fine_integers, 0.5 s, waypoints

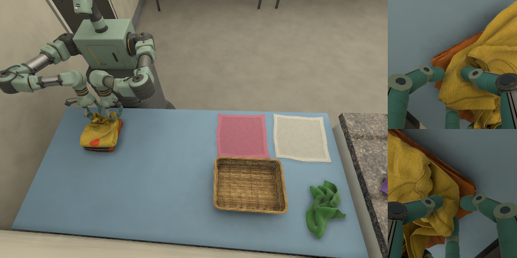R 371 -85 883, 31 0 -95, -95 -4 -30, 26, tips 0 -23 146, 18 10 146, -17 10 146. L 370 41 883, 30 0 -95, 95 4 30, 25, tips 0 21 146, 17 -10 146, -17 -10 147. Base. Camera 969 612 1835, -49 -10 -87, -8 99 -7
37090,-8481,88306,-21015,20110,-3275,2602,0,-2261,14627,1755,1022,14558,-1727,1031,14577,37035,4148,88341,20117,20913,3129,2463,0,2132,14649,1694,-1000,14601,-1736,-982,14651,0,0,0

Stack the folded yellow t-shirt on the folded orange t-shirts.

33883,-8528,89762,-22150,21188,-1214,2586,0,-2194,14554,1710,985,14535,-1760,1038,14589,33841,4115,89842,21186,22032,1150,2424,0,2114,14646,1699,-1032,14628,-1638,-982,14651,-3,22,0
